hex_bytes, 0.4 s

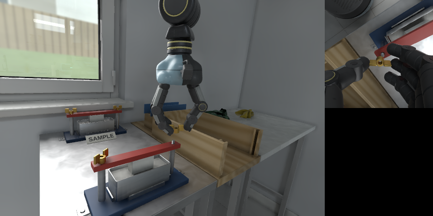R 50 131 418, 7 100 2, -100 7 -4, 37, tips 0 -29 175, 30 22 177, 0 32 179, -30 23 177. Camera 1147, 2 21 98, 100 -7 0

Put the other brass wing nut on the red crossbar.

7E58419047A2801805D928007C881880082D80E80082380B80081C80D
